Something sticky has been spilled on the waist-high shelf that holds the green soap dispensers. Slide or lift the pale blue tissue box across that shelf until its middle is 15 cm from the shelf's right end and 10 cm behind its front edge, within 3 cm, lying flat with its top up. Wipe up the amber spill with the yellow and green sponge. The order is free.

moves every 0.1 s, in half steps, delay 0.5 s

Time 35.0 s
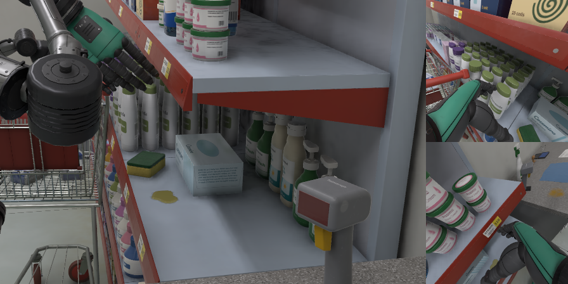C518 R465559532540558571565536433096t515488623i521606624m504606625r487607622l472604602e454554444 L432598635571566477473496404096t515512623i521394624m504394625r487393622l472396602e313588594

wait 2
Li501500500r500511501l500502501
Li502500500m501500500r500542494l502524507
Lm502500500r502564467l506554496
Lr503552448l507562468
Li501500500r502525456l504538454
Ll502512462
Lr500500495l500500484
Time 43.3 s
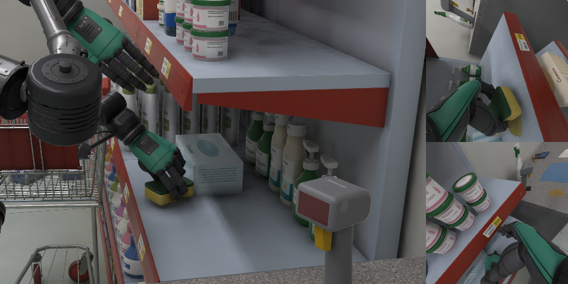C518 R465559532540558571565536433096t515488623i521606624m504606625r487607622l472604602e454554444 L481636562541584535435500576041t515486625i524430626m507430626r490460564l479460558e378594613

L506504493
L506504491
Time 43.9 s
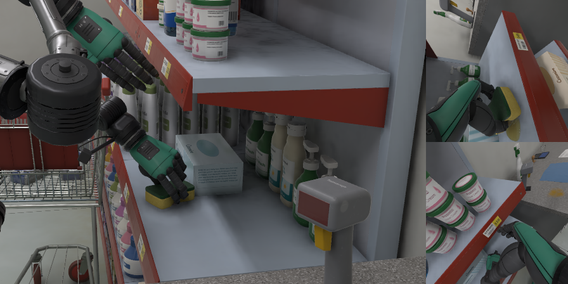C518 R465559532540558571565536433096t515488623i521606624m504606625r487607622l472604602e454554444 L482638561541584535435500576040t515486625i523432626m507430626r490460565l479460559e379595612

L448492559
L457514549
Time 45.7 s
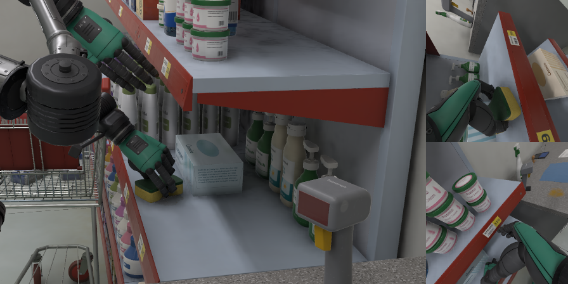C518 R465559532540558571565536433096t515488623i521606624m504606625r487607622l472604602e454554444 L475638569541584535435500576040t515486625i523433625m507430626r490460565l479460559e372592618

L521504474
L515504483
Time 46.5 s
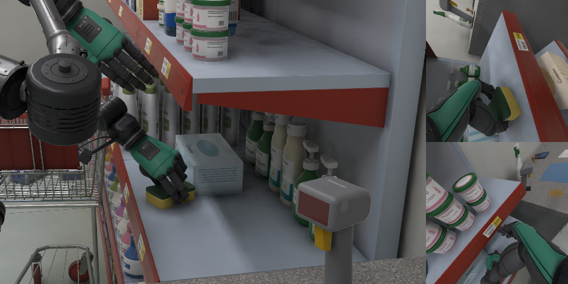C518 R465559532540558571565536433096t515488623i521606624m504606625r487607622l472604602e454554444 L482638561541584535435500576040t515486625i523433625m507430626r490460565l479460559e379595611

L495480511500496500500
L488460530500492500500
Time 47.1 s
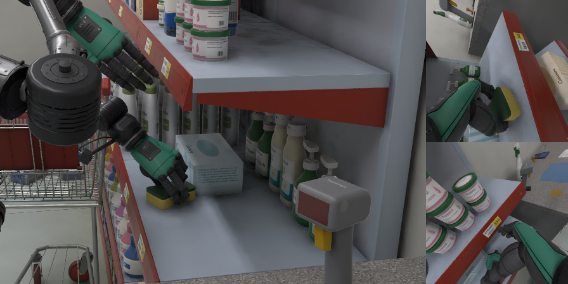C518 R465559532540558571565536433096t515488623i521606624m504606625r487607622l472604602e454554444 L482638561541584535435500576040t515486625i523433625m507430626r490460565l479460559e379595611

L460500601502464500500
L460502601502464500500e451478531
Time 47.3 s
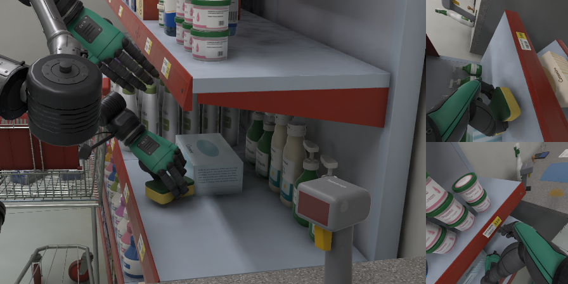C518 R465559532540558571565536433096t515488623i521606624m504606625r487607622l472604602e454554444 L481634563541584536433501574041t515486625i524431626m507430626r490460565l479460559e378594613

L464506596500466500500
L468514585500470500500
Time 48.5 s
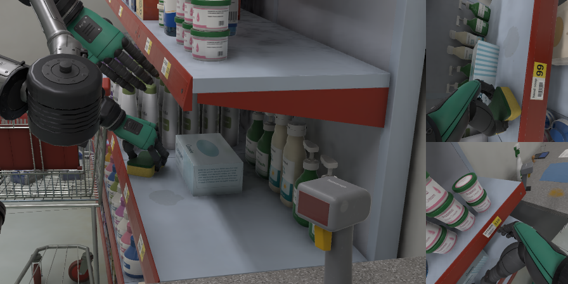C518 R465559532540558571565536433096t515488623i521606624m504606625r487607622l472604602e454554444 L464638607518584551406500534041t515486625i524431626m507430626r490460565l479460559e356587625

L500496500t500514499i500477499m499478498
Li500483497
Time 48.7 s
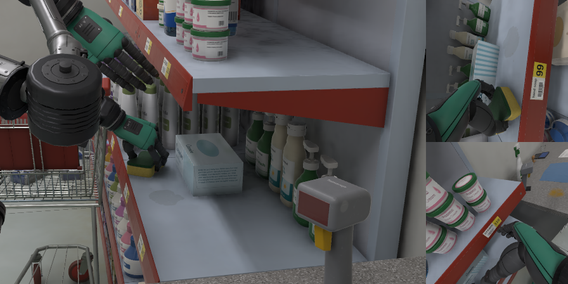C518 R465559532540558571565536433096t515488623i521606624m504606625r487607622l472604602e454554444 L464638607518584551406500534041t515486625i524430626m507430626r490460565l479460559e356587625

L502492500t500503500i500494499m500495500
L499480498i500501500
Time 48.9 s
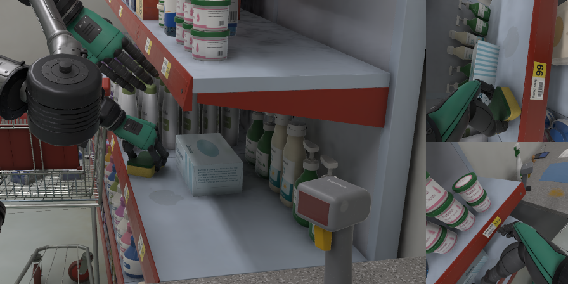C518 R465559532540558571565536433096t515488623i521606624m504606625r487607622l472604602e454554444 L464638607518584551406500534043t515487625i523430626m507429626r490460565l479460559e356587625

L500464494498498500500i500503501
L506448491488496497500m500501500
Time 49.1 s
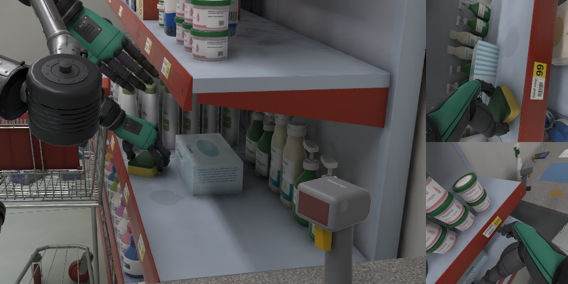C518 R465559532540558571565536433096t515488623i521606624m504606625r487607622l472604602e454554444 L464637607518584551406500534064t515494625i524416627m507416627r490460565l479461559e356587625

L516440492479494495500
L524446494471492493500
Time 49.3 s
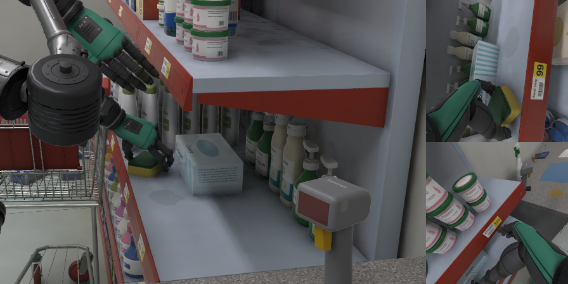C518 R465559532540558571565536433096t515488623i521606624m504606625r487607622l472604602e454554444 L464637607518584551406500534084t515502624i524403625m506404625r490460566l478461560e356587625

L528456495467490492500
L530464495463488491500
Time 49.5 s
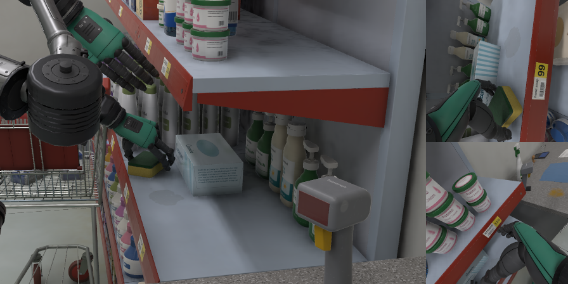C518 R465559532540558571565536433096t515488623i521606624m504606625r487607622l472604602e454554444 L464636606518584551406500534086t515503624i524402625m506403625r490460566l478460560e356587626

L530468495463488493500
L530474495463490491500
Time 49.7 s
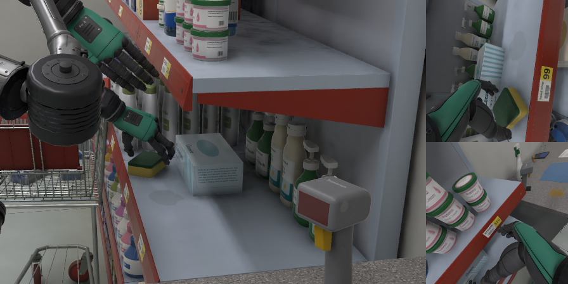C518 R465559532540558571565536433096t515488623i521606624m504606625r487607622l472604602e454554444 L465629605519586547405503532084t515503624i524404625m506403625r490460566l478460560e357585627

L530480495463490491500
L529486493463488491500
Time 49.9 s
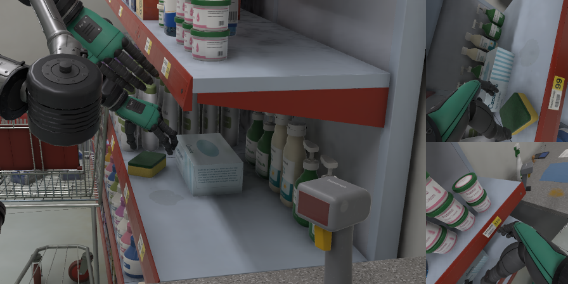C518 R465559532540558571565536433096t515488623i521606624m504606625r487607622l472604602e454554444 L467625604519589540405507529084t515503624i524404625m506403625r490460566l478460560e357585627

L529490493463488491500
L527496492463488491500
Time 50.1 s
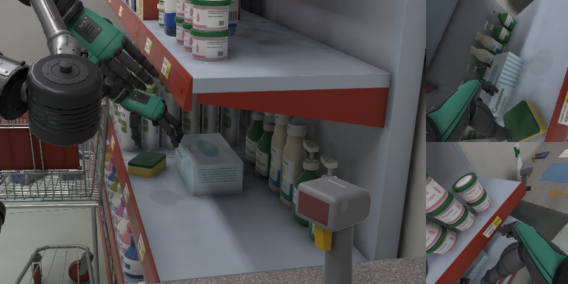C518 R465559532540558571565536433096t515488623i521606624m504606625r487607622l472604602e454554444 L470621603521593529404514524084t515503624i524404625m506403625r490460566l478460560e358585627

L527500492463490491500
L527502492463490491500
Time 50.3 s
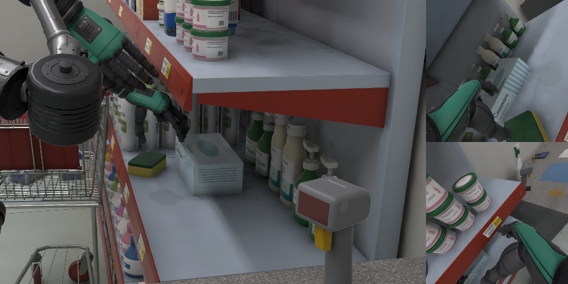C518 R465559532540558571565536433096t515488623i521606624m504606625r487607622l472604602e454554444 L473619603522596518404519518084t515503624i524404625m506403625r490460566l478460560e359586626

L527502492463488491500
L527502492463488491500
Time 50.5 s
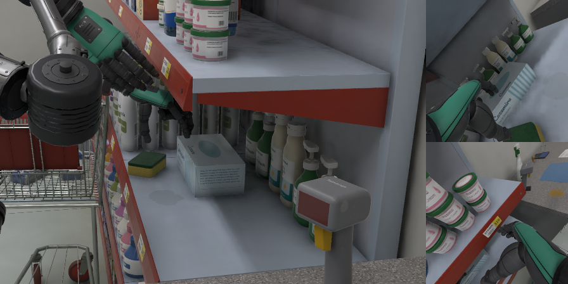C518 R465559532540558571565536433096t515488623i521606624m504606625r487607622l472604602e454554444 L476617601525597506404524511084t515503624i524404625m506403625r490460566l478460560e360587625

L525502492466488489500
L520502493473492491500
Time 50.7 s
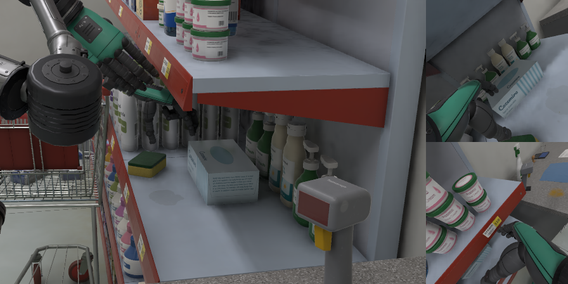C518 R465559532540558571565536433096t515488623i521606624m504606625r487607622l472604602e454554444 L479617600528596494404528504084t515503624i524404625m506403625r490460566l478460560e361589623

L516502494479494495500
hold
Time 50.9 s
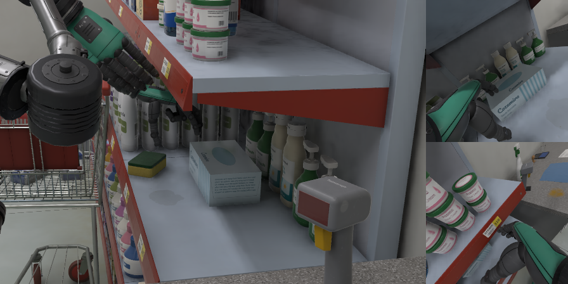C518 R465559532540558571565536433096t515488623i521606624m504606625r487607622l472604602e454554444 L482617599531593482405531496084t515503624i524404625m506403625r490460566l478460560e361591621

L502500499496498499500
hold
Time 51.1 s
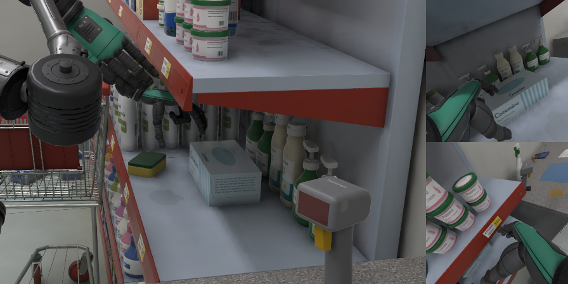C518 R465559532540558571565536433096t515488623i521606624m504606625r487607622l472604602e454554444 L485617598535589471406533488084t515503624i524404625m506403625r490460566l478460560e362593619

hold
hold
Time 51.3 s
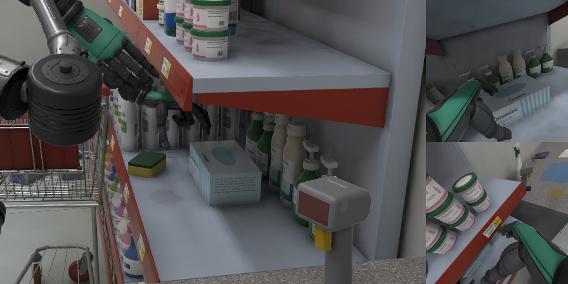C518 R465559532540558571565536433096t515488623i521606624m504606625r487607622l472604602e454554444 L488617596539584462408534480084t515503624i524404625m506403625r490460566l478460560e363595617

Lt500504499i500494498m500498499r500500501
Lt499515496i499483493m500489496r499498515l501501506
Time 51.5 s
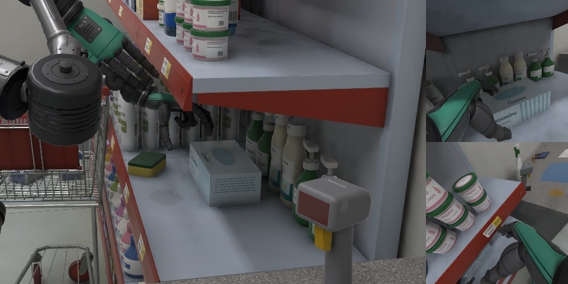C518 R465559532540558571565536433096t515488623i521606624m504606625r487607622l472604602e454554444 L489617596540582460409534478084t515503624i524404625m506403625r490460566l478460560e363595616

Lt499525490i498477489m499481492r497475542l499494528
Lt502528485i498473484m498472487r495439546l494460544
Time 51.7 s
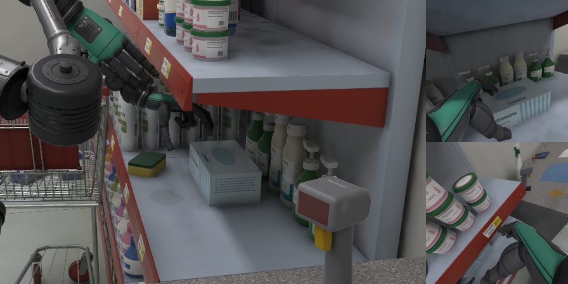C518 R465559532540558571565536433096t515488623i521606624m504606625r487607622l472604602e454554444 L489617596540582460409534478084t515503624i524404625m506403625r490460566l478460560e363595616

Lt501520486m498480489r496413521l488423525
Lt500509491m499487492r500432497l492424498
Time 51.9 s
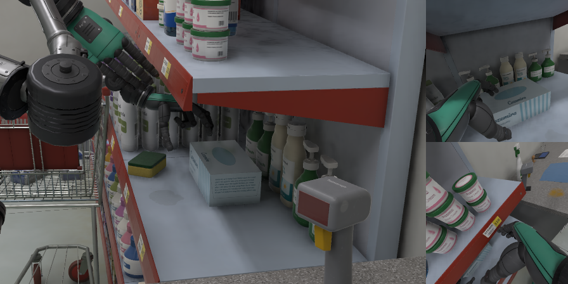C518 R465559532540558571565536433096t515488623i521606624m504606625r487607622l472604602e454554444 L489617596541582460409534478084t515503624i524404625m506403625r490460566l478460560e363595616

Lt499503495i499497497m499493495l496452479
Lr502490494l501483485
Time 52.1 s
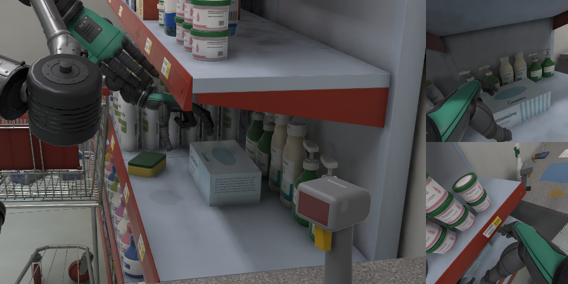C518 R465559532540558571565536433096t515488623i521606624m504606625r487607622l472604602e454554444 L489617596540582460409534478093t515507623i524398623m506400624r490460570l479461561e363595616

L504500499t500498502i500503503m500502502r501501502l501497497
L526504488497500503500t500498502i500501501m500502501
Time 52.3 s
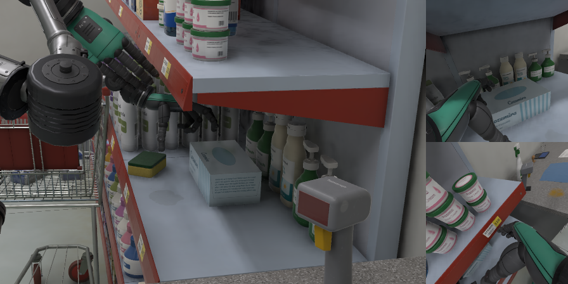C518 R465559532540558571565536433096t515488623i521606624m504606625r487607622l472604602e454554444 L489617596540582460409534478096t515526616i522381615m505385618r487438608l477454590e363595616

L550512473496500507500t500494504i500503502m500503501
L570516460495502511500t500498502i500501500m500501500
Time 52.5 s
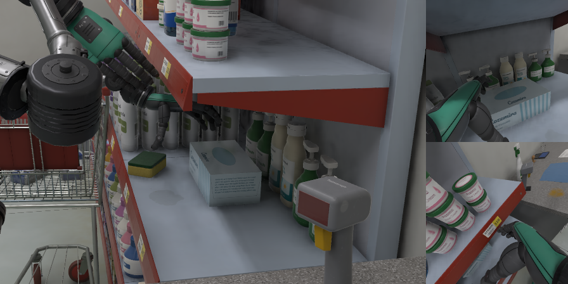C518 R465559532540558571565536433096t515488623i521606624m504606625r487607622l472604602e454554444 L489617596540582460409534478096t515536608i522371608m504374611r486379610l469392599e363595616

L579518458493502513500t500496503i500503502m500502501
L571518462492500515500t500501500i500500501m500500502
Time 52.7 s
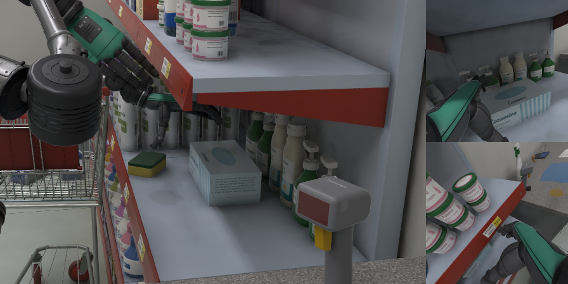C518 R465559532540558571565536433096t515488623i521606624m504606625r487607622l472604602e454554444 L489617596540582460409534478096t515536606i521371607m504370609r487370605l469377586e363595616

L555520470492500516500t500498502i500501501m500500501
L533520485491500518500t500492505i500504502m500502501
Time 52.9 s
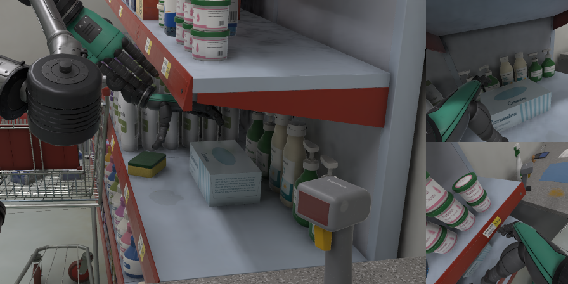C518 R465559532540558571565536433096t515488623i521606624m504606625r487607622l472604602e454554444 L490617595540582459408533477096t515535608i521372609m504372611r488372607l470377587e365595615

L513518497491500518500t500501499i500500501m500501500
L501518502492500516500t500503498i500499500
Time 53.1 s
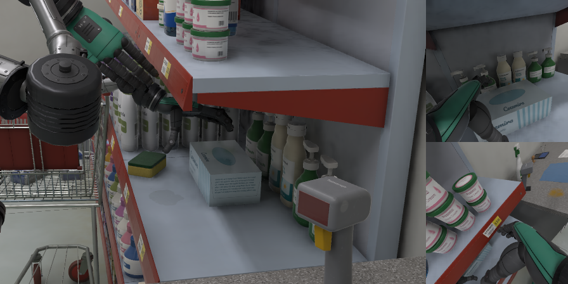C518 R465559532540558571565536433096t515488623i521606624m504606625r487607622l472604602e454554444 L497619591536583457407529478096t515532610i521373609m504373610r488373608l470378587e373596612

L500516500492500515500t500506497m500499500
Lt500503498
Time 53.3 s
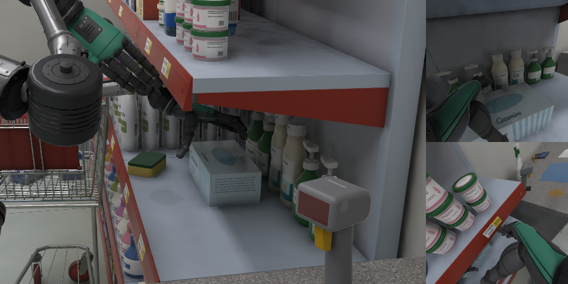C518 R465559532540558571565536433096t515488623i521606624m504606625r487607622l472604602e454554444 L505621587532583455405523477096t515531611i521374610m504374611r488373608l470378587e383595609

L500502500
Lt500500499
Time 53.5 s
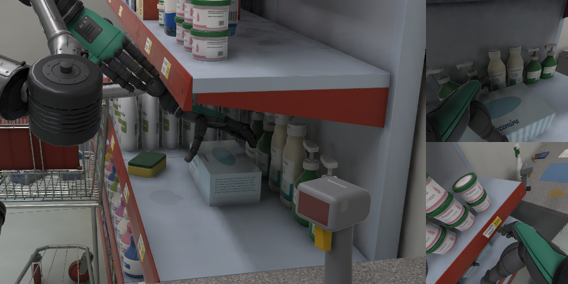C518 R465559532540558571565536433096t515488623i521606624m504606625r487607622l472604602e454554444 L509624585526584452404516477096t515529612i521375611m504374612r488373608l470378587e389594607

L500502500t500499501l500501501
Lt500497503i500503503m500503503r500504503
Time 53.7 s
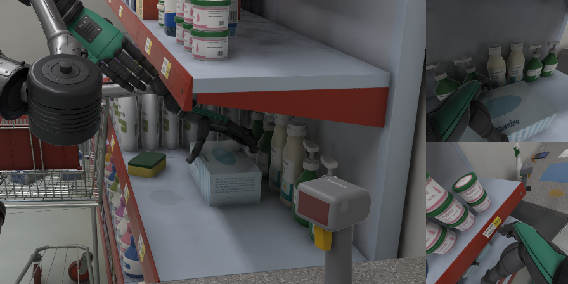C518 R465559532540558571565536433096t515488623i521606624m504606625r487607622l472604602e454554444 L509625585520584449403509477096t515530611i521375611m504375612r488373608l470378587e391593607

L500500500t500492507i500509507m500508507r500509507
L500496500t500488508i500513509m500512509r500513509l500499500
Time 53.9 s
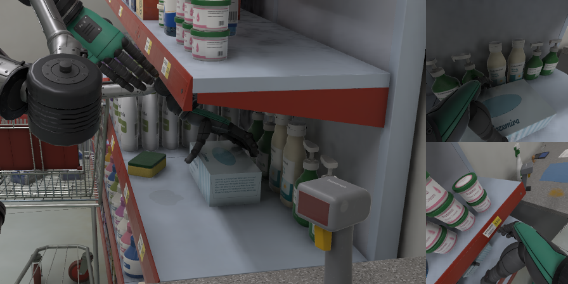C518 R465559532540558571565536433096t515488623i521606624m504606625r487607622l472604602e454554444 L509626585518583448403506477096t515533610i521374611m504374612r488373608l470377587e392592606

Lt500500501i500514509m500513508r500512508
Lt500505495i500513507m500513507r500513507
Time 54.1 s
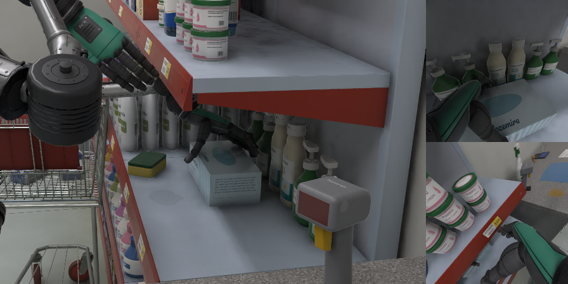C518 R465559532540558571565536433096t515488623i521606624m504606625r487607622l472604602e454554444 L509626585518583448403506477096t515533609i521374611m504374612r488373608l470377586e392592606

Li500501501m500513505r500499499
Lt500497501i500500499m500499499r499500500l500501501
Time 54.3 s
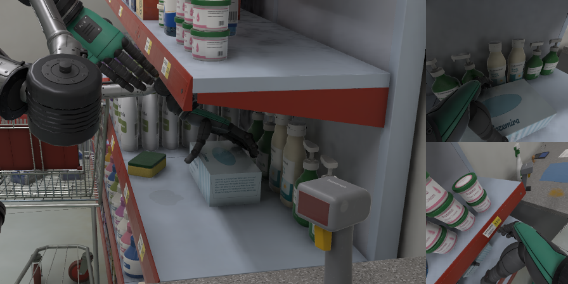C518 R465559532540558571565536433096t515488623i521606624m504606625r487607622l472604602e454554444 L509627585518584448403506477096t515532610i521375611m504374612r488374609l470378587e392592606

Lt500487508i500501500m500498498l500501501
Lt500482510i500508503m500497498l500501502
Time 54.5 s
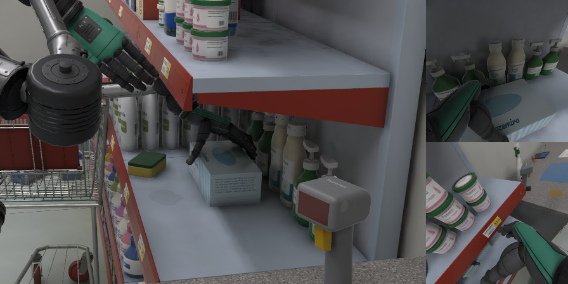C518 R465559532540558571565536433096t515488623i521606624m504606625r487607622l472604602e454554444 L509626585518584448403506477096t515527615i521382617m504381618r488381614l470378587e392592606

Lt499494503i500505502r500501501l500501502
L499500498i500505503m500503502
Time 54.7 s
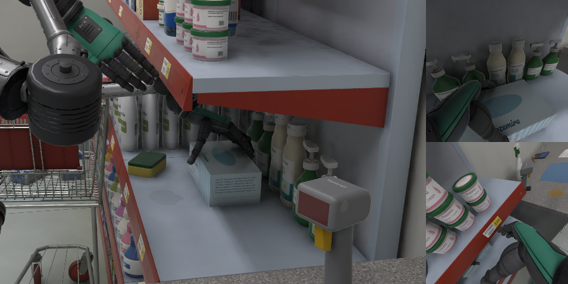C518 R465559532540558571565536433096t515488623i521606624m504606625r487607622l472604602e454554444 L509626585518583448403506476096t515530613i521389621m504389623r488388619l471378587e392592606

L496502483t500499500i500507503m500504502r500501500
L494502466t500496501i499508503m500505502r500502501l500501501
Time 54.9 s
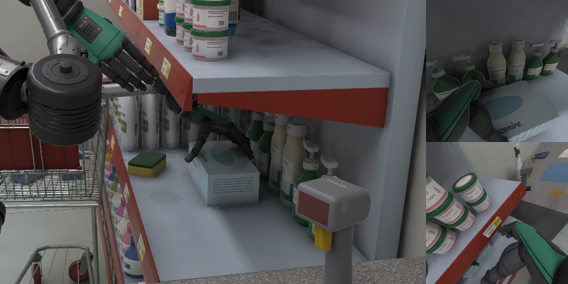C518 R465559532540558571565536433096t515488623i521606624m504606625r487607622l472604602e454554444 L509626585518583448403506476096t516532611i521389621m504392624r488386618l471379588e392592606

L490502440t501493503i499509503m500504502l500501501
L486502422t500492503i499509503m500504501
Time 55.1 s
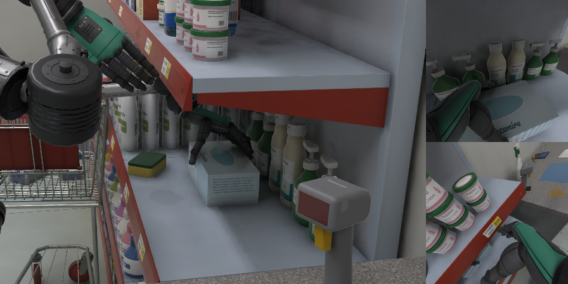C518 R465559532540558571565536433096t515488623i521606624m504606625r487607622l472604602e454554444 L509626585518583448403506476096t516522617i521391622m504390622r487387618l471380589e392592606

L482502407t500491503i499510503m500504501r500502501l500501501
L478502400t499491503i499512504m500505501r500502501
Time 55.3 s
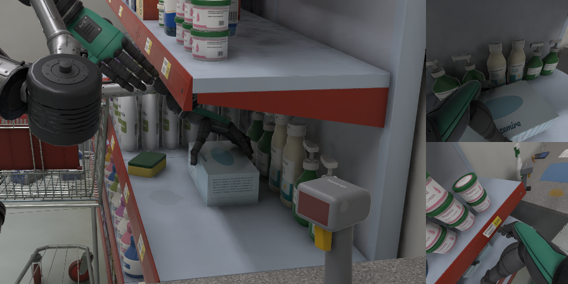C518 R465559532540558571565536433096t515488623i521606624m504606625r487607622l472604602e454554444 L509626585518583448403506476096t515522617i521391623m504391623r487388619l471381591e392593606

L476502397t499491503i499513504m500506501r500503501
L478502398t498491503i500515504m500507501
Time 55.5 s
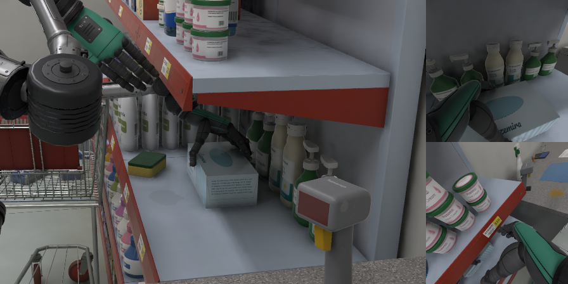C518 R465559532540558571565536433096t515488623i521606624m504606625r487607622l472604602e454554444 L508626582518583448403506476096t516521618i522392623m504393624r487389619l471382591e391593605

L478504398e500510469
L478504398e505504481
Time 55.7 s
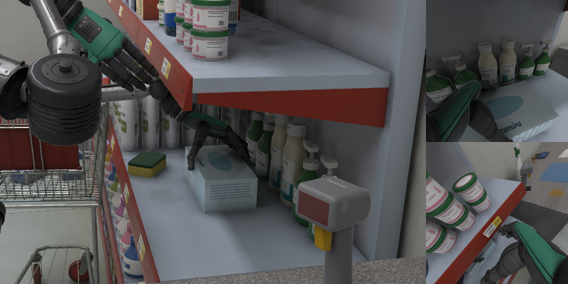C518 R465559532540558571565536433096t515488623i521606624m504606625r487607622l472604602e454554444 L507626575518583448403507476096t516519619i521392623m504394625r487389620l472382592e391595603

L476502397e512498493
L476502397e519492497
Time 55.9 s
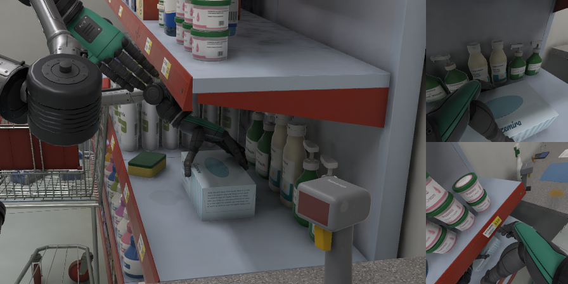C518 R465559532540558571565536433096t515488623i521606624m504606625r487607622l472604602e454554444 L505626565518583448403507476096t517518619i521391623m504394625r487390620l472382592e389597599

L478502406e525488500
L482504417498500501500e520492486
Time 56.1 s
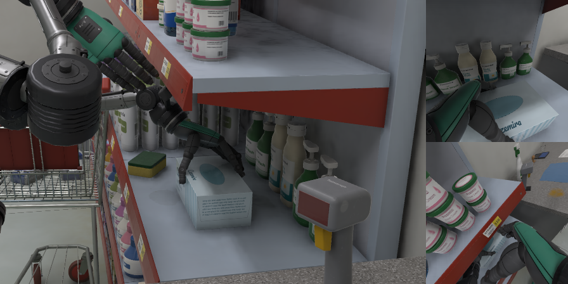C518 R465559532540558571565536433096t515488623i521606624m504606625r487607622l472604602e454554444 L503626555519583448403507476096t517519619i521392623m504394625r487391620l472383592e388600595

L485504435e512500478
L489504454
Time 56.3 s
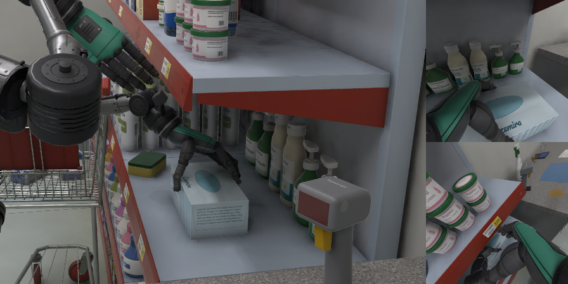C518 R465559532540558571565536433096t515488623i521606624m504606625r487607622l472604602e454554444 L501626544518583448403506476096t517519619i521392623m504394625r487391620l472383592e389600593

L494504474
hold
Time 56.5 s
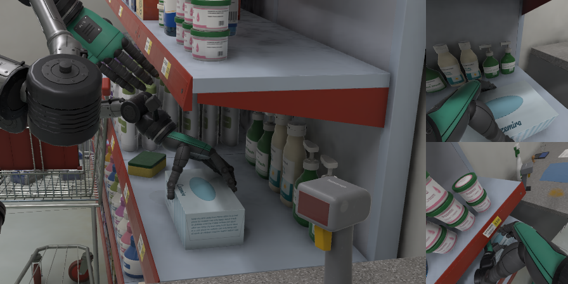C518 R465559532540558571565536433096t515488623i521606624m504606625r487607622l472604602e454554444 L498626534518584448403506476096t517518620i521392623m504394625r487391620l472383592e390599592

Lt497491502m501507501r501502501l499500500
hold
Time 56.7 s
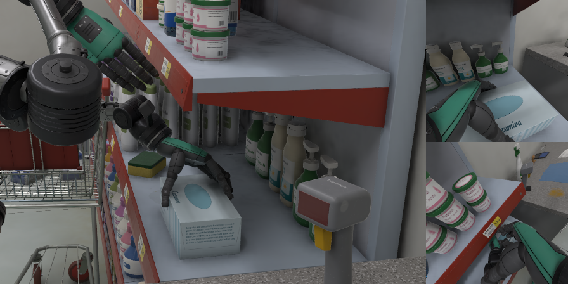C518 R465559532540558571565536433096t515488623i521606624m504606625r487607622l472604602e454554444 L496626526518583448403506476096t517518620i521392623m504394625r487391620l472383592e392599591

Lt498493502i499510503m501505501r500502501
L499502498t499498500i500503501m500502500r500501500
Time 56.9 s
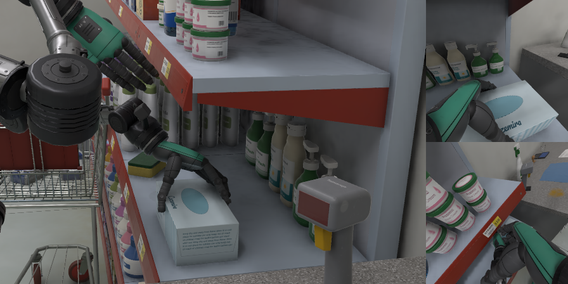C518 R465559532540558571565536433096t515488623i521606624m504606625r487607622l472604602e454554444 L495626521519583448403506476096t517518620i521392623m504394625r487391620l472383592e393599589

Lt500501500i500499500m500499500r499500500l500499500
L500500498t500502499i500499499m500499500r500499499l500499499
